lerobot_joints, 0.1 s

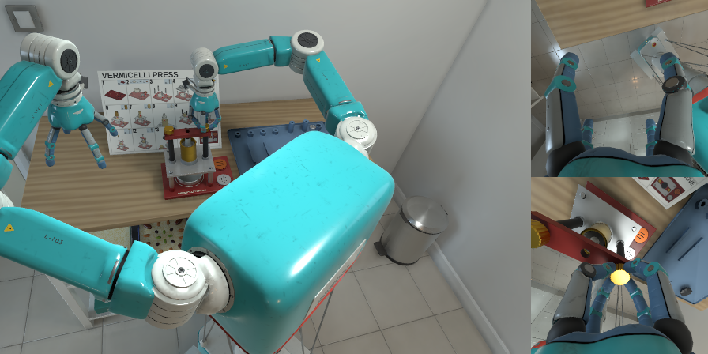R joints 97 51 -86 94 -76 82 18, 483 -170 248, 0 1 -100, -74 -68 0, 21, tips 0 -16 124, 17 0 122, 0 19 123, -18 0 123. L joints 98 57 -60 93 -72 109 -28, 449 207 409, 0 0 -100, 0 -100 0, 126, tips 0 73 123, 73 0 123, 0 -73 123, -73 0 123. Torso joints 484. Base. Camera -186 401 973, 39 -56 -73, -73 -67 12
{"right_j1.pos": 96.6, "right_j2.pos": 50.8, "right_j3.pos": -85.7, "right_j4.pos": 93.8, "right_j5.pos": -76.0, "right_j6.pos": 81.7, "right_j7.pos": 18.1, "right_grip.pos": 17, "right_thumb_x.pos": 0.0, "right_thumb_y.pos": -15.8, "right_thumb_z.pos": 123.5, "right_index_x.pos": 17.2, "right_index_y.pos": 0.0, "right_index_z.pos": 122.4, "right_middle_x.pos": 0.0, "right_middle_y.pos": 19.0, "right_middle_z.pos": 122.9, "right_ring_x.pos": -17.8, "right_ring_y.pos": 0.0, "right_ring_z.pos": 122.5, "left_j1.pos": 98.0, "left_j2.pos": 56.5, "left_j3.pos": -59.9, "left_j4.pos": 92.7, "left_j5.pos": -71.7, "left_j6.pos": 109.2, "left_j7.pos": -27.9, "left_grip.pos": 100, "left_thumb_x.pos": 0.0, "left_thumb_y.pos": 72.7, "left_thumb_z.pos": 123.1, "left_index_x.pos": 72.8, "left_index_y.pos": 0.0, "left_index_z.pos": 123.1, "left_middle_x.pos": 0.0, "left_middle_y.pos": -72.8, "left_middle_z.pos": 123.1, "left_ring_x.pos": -72.8, "left_ring_y.pos": 0.0, "left_ring_z.pos": 123.1, "t1.pos": 483.9, "forward.pos": 0.0, "left.pos": 0.0, "turn_left.pos": 0.0}

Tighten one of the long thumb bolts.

{"right_j1.pos": 97.6, "right_j2.pos": 51.0, "right_j3.pos": -87.4, "right_j4.pos": 93.8, "right_j5.pos": -74.8, "right_j6.pos": 80.7, "right_j7.pos": 46.1, "right_grip.pos": 5, "right_thumb_x.pos": 0.0, "right_thumb_y.pos": 0.4, "right_thumb_z.pos": 115.4, "right_index_x.pos": -2.5, "right_index_y.pos": 0.0, "right_index_z.pos": 111.6, "right_middle_x.pos": 0.0, "right_middle_y.pos": -2.5, "right_middle_z.pos": 111.1, "right_ring_x.pos": 1.9, "right_ring_y.pos": 0.0, "right_ring_z.pos": 111.5, "left_j1.pos": 98.0, "left_j2.pos": 56.6, "left_j3.pos": -59.9, "left_j4.pos": 92.8, "left_j5.pos": -71.7, "left_j6.pos": 109.2, "left_j7.pos": -27.8, "left_grip.pos": 100, "left_thumb_x.pos": 0.0, "left_thumb_y.pos": 72.7, "left_thumb_z.pos": 123.1, "left_index_x.pos": 72.8, "left_index_y.pos": 0.0, "left_index_z.pos": 123.1, "left_middle_x.pos": 0.0, "left_middle_y.pos": -72.8, "left_middle_z.pos": 123.1, "left_ring_x.pos": -72.8, "left_ring_y.pos": 0.0, "left_ring_z.pos": 123.1, "t1.pos": 483.8, "forward.pos": 0.2, "left.pos": 0.0, "turn_left.pos": 0.0}
